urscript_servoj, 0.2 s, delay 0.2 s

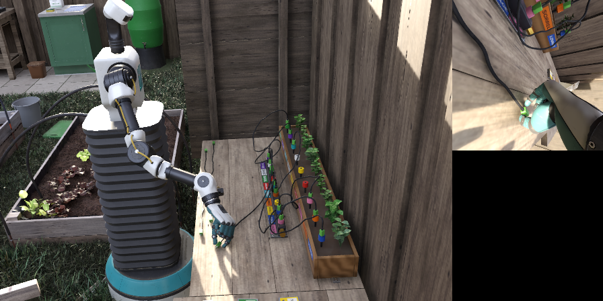R joints 15 42 54 -1 -48 18, 393 -721 14, -28 -45 -85, 85 -53 0, 10, tips 15 29 124, 16 65 125, 7 44 74, -10 40 66, -22 39 60. Torso joints 420. Base. Camera 424 -2007 1066, 1 88 -47, 100 -4 -6
servoj([0.2666, 0.7389, 0.9476, -0.0252, -0.8463, 0.3170])
rq_move(227)
set_thumb([0.015, 0.029, 0.124])
set_index([0.016, 0.065, 0.125])
set_middle([0.007, 0.044, 0.074])
set_ring([-0.010, 0.040, 0.066])
set_little([-0.022, 0.039, 0.060])
set_torso([0.420])
set_base([0.000, 0.000, 0.0000])

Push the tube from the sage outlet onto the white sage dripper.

servoj([0.2699, 0.7396, 0.9406, -0.0245, -0.8411, 0.3149])
rq_move(243)
set_thumb([0.015, 0.033, 0.124])
set_index([0.016, 0.061, 0.125])
set_middle([0.006, 0.044, 0.074])
set_little([-0.021, 0.039, 0.059])
set_base([0.000, 0.000, -0.0001])
